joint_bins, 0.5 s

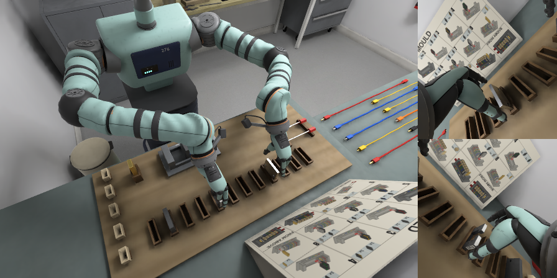R joints 108 35 -84 71 -135 79 -135, 674 -26 88, 0 0 -100, 100 0 0, 51, tips 12 -4 105, 12 82 105, 5 36 62. L joints 83 50 -51 84 82 -92 76, 674 176 88, 0 -1 -100, -100 0 0, 52, tips 12 6 105, 12 -82 106, 5 -36 62. Torso joints 169. Camera 864 -145 646, -53 26 -81, 45 89 -1

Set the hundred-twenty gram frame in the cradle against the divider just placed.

121 126 127 127 126 121 131 69 129 138 128 129 118 128 128 128 126 128 128 128 128 128 128 128 166 128 128 128 128 128 128 128 128 128 128
